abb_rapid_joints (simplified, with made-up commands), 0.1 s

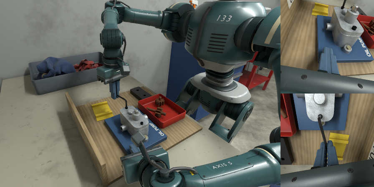R joints 100 26 -105 95 -82 79 -38, 470 -89 115, 2 -1 -100, 97 25 1, 4. L joints 52 34 -58 63 -56 78 -93, 510 113 42, -18 -88 -44, -98 21 -2, 0. Torso joints 356. Base. Camera 676 397 432, -47 -72 -51, -84 55 1
T_ROB_R: MoveAbsJ [100.3,26.2,-105.2,94.8,-82.5,79.2,-37.5], v10, fine, tool0;
T_ROB_R: g_MoveTo 3.8;
T_ROB_L: MoveAbsJ [52.4,34.3,-58.0,62.8,-55.8,78.0,-92.6], v10, fine, tool0;
T_ROB_L: g_MoveTo 0.0;
Set_torso [355.6];
Set_base [0.0,0.0,0.0];

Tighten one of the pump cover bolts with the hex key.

T_ROB_R: MoveAbsJ [100.3,26.4,-105.4,95.0,-82.0,79.3,-32.5], v40, fine, tool0;
T_ROB_R: g_MoveTo 0.4;
T_ROB_L: MoveAbsJ [52.0,33.9,-59.2,61.8,-57.5,77.6,-92.6], v150, fine, tool0;
T_ROB_L: g_MoveTo 0.3;
Set_torso [354.5];
Set_base [0.0,-0.1,0.0];
